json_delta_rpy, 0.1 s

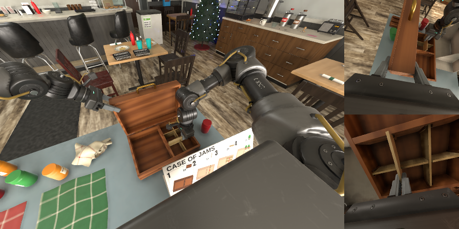R 404 -244 75, -1 0 -100, 100 1 -1, 4. L 594 36 285, -2 -68 -73, -100 -1 4, 55. Base. Head -26 49. Camera 121 -34 670, 59 -29 -75, -43 -90 0

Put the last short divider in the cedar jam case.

{"right": {"position": {"x": 0.0, "y": 0.0, "z": -2.4}, "grip": 0.00}}
